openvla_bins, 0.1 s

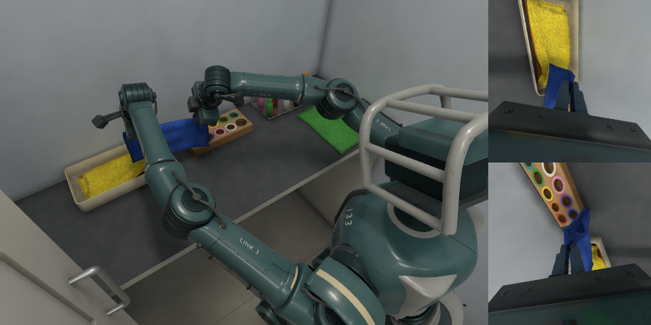R -139 -133 906, -37 28 89, 25 95 -20, 6. L -321 -89 869, -38 28 88, -26 -95 19, 6. Base. Camera 781, -2 -67 -75

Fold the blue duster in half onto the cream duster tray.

128 128 128 128 128 128 18 128 128 128 128 128 128 17 143 123 134
